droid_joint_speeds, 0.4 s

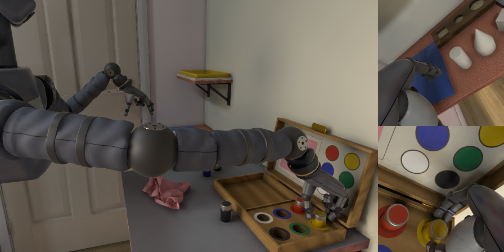R joints 83 27 -86 36 -110 51 -154, 786 -333 832, 0 0 -100, 98 -20 0, 36, tips 14 21 124, 23 72 125, 6 72 125, -10 42 58, -22 41 53. L joints 4 62 27 123 66 -95 18, 431 430 950, 0 0 -100, -100 0 0, 96, tips 15 12 123, 23 -106 124, 6 -106 125, -10 -40 67, -21 -39 60. Torso joints 592. Base. Camera 307 -790 1216, 28 92 -26, 96 -29 0

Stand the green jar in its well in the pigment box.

[0.02, 0.01, 0.00, 0.03, 0.00, 0.02, 0.01, 0.59, 0.002, -0.001, 0.000, 0.000, 0.000, 0.000, 0.000, 0.000, 0.000, 0.000, -0.002, 0.012, 0.001, -0.001, 0.009, 0.00, 0.00, 0.00, 0.00, 0.00, 0.00, 0.00, 0.00, 0.000, 0.000, 0.000, 0.000, 0.000, 0.000, 0.000, 0.000, 0.000, 0.000, 0.000, 0.000, 0.000, 0.000, 0.000, 0.000, 0.000, 0.000, 0.000]
